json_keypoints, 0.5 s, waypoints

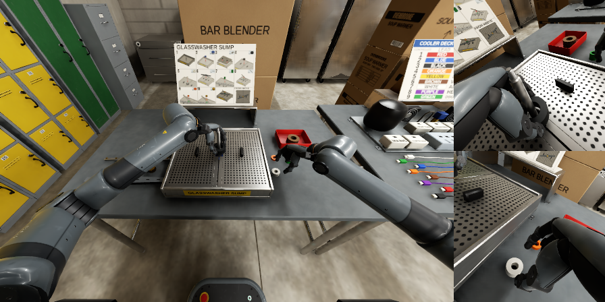R 544 -236 62, -4 31 -95, 99 16 1, 31, tips 17 13 124, 26 78 125, 6 44 75, -13 40 67. L 595 34 120, -13 -30 -95, -90 44 -1, 48, tips 17 -13 124, 26 -77 124, 6 -77 124, -14 -42 56. Base. Head 0 45. Camera 132 0 553, 71 0 -71, 0 -100 0
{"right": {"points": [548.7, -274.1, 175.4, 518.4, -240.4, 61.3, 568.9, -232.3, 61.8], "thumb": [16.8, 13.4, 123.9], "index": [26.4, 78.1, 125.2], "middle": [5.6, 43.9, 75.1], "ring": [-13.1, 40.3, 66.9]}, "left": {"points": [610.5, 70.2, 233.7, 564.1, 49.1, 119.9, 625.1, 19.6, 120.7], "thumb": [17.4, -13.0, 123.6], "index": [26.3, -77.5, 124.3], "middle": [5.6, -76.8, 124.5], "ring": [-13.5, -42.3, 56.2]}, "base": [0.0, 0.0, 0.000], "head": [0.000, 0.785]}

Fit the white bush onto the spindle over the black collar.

{"right": {"points": [548.8, -262.1, 140.8, 519.4, -228.3, 26.7, 568.1, -220.5, 27.2], "thumb": [16.9, 14.9, 123.9], "index": [26.0, 77.5, 124.9], "middle": [5.6, 44.0, 75.7], "ring": [-13.1, 40.3, 67.5]}, "left": {"points": [610.3, 69.9, 211.1, 570.7, 46.3, 97.2, 618.2, 23.3, 97.7], "thumb": [19.2, -37.4, 119.5], "index": [25.3, -65.5, 123.3], "middle": [5.6, -63.8, 121.2], "ring": [-13.5, -43.3, 56.2]}, "base": [-0.1, 0.0, 0.000], "head": [0.002, 0.784]}
